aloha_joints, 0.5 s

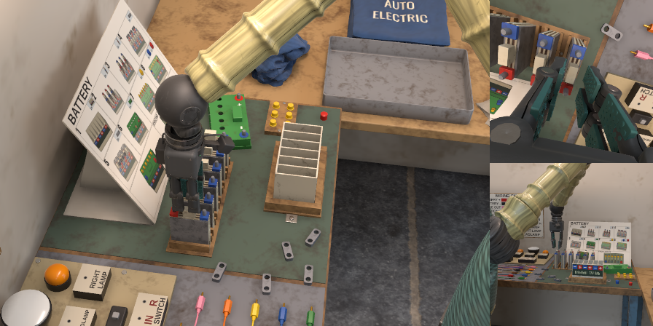R joints 134 15 43 104 -49 -56 33, 701 1 142, 0 -1 -100, -42 91 -1, 24. Torso joints 605. Camera 124 715 1133, 38 -60 -70, -83 -55 2
[2.331, 0.254, 0.744, 1.812, -0.848, -0.981, 0.569, 0.22, 0.605]

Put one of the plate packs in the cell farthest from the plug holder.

[2.304, 0.243, 0.731, 1.820, -0.874, -0.948, 0.591, 0.22, 0.604]
